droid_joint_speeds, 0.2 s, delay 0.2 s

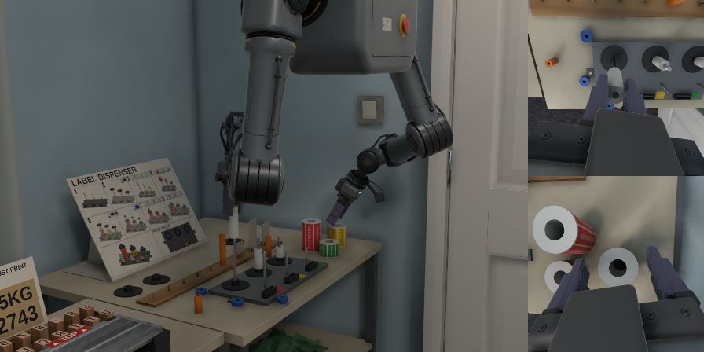R joints -24 4 50 93 -61 -37 3, 260 -474 870, 49 9 -87, 18 -98 -1, 76. L joints 0 12 -52 113 6 -97 37, 314 3 990, 17 -3 -98, -18 -98 0, 22. Torso joints 632. Base. Camera -547 1247 1347, 52 -84 -18, -85 -52 -2

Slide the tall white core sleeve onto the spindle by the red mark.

[0.00, -0.01, 0.00, 0.01, 0.00, 0.00, 0.00, 0.19, -0.01, 0.00, 0.00, -0.02, 0.00, 0.03, 0.00, 1.00, 0.000, 0.000, 0.000, 0.00]
